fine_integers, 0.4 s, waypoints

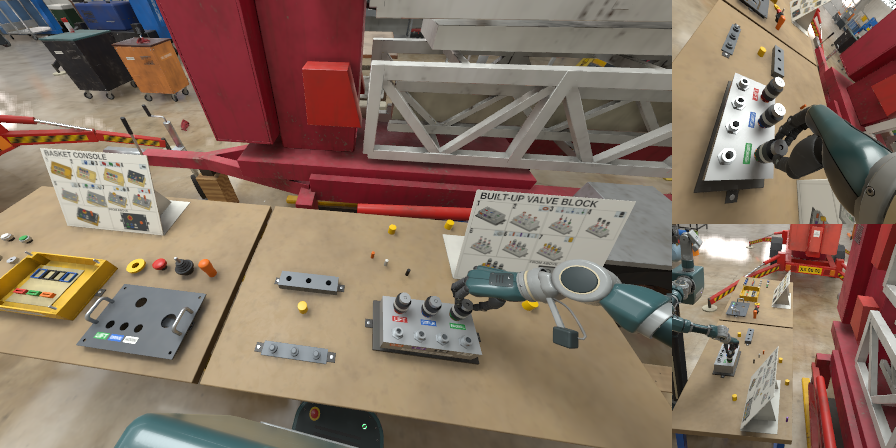R 401 -265 150, 2 0 -100, 31 95 1, 19, tips 14 28 124, 24 62 126, 6 61 125, -10 42 57, -21 41 52. Base. Camera 129 9 696, 64 13 -76, 19 -98 0
40068,-26470,14969,4881,30874,83,1891,1361,2771,12402,2410,6238,12613,575,6087,12482,-956,4168,5650,-2145,4078,5186,0,0,0

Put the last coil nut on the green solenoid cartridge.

39960,-26516,15041,11472,29024,220,414,1663,3493,12201,2313,5661,12420,576,5813,12388,-1058,4260,5570,-2141,4166,5099,-2,-4,0
